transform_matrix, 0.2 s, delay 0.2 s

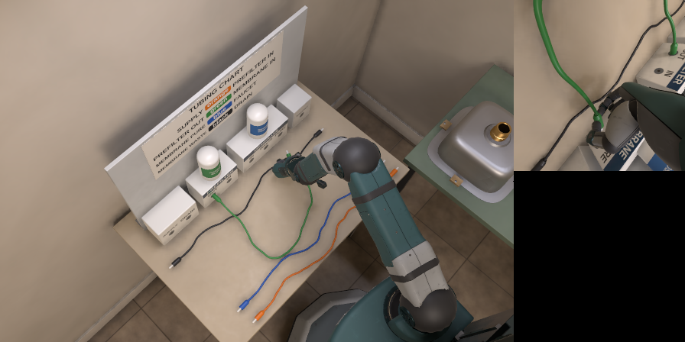R 640 -132 824, 49 -68 -55, 37 73 -57, 5, tips 17 30 106, 20 55 108, 7 45 63. Camera 147 403 2287, 32 -26 -91, -62 -79 1
matrix: -0.793 0.367 0.486 0.640 -0.075 0.732 -0.677 -0.132 -0.604 -0.574 -0.553 0.824; gripper: 0.005; thumb: 0.017 0.030 0.106; index: 0.020 0.055 0.108; middle: 0.007 0.045 0.063

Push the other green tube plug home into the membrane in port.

matrix: -0.792 0.120 0.599 0.639 -0.337 0.732 -0.592 -0.071 -0.509 -0.671 -0.539 0.825; gripper: 0.000; thumb: 0.017 0.032 0.104; index: 0.020 0.047 0.103
